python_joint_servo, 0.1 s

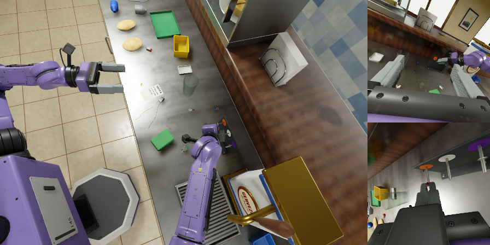R joints 115 18 63 69 89 45 -116, 727 -31 117, 65 34 -68, -17 -81 -56, 5. L joints 145 104 60 142 59 38 37, 480 252 255, 89 -44 -7, -41 -87 28, 94. Torso joints 661. Base. Camera 427 -116 773, 28 23 -93, 85 -52 12
right.servo_j([2.016, 0.319, 1.103, 1.208, 1.556, 0.779, -2.022])
right.gripper.move(0.005)
left.servo_j([2.524, 1.823, 1.053, 2.481, 1.025, 0.660, 0.644])
left.gripper.move(0.094)
torso.move(0.661)
base.move(0.000, 0.000, 0.000)

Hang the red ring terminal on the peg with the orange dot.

right.servo_j([2.008, 0.315, 1.107, 1.191, 1.562, 0.781, -2.037])
right.gripper.move(0.000)
